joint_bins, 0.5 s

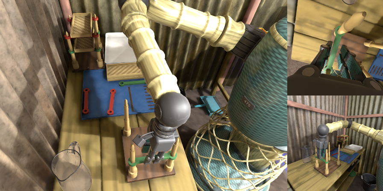R joints 109 26 79 114 96 82 99, 638 50 161, 16 -3 -99, -21 -98 0, 28. Torso joints 432. Camera 792 303 766, -28 -61 -74, -93 38 4

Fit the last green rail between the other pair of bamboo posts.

139 168 130 153 135 136 112 0 128
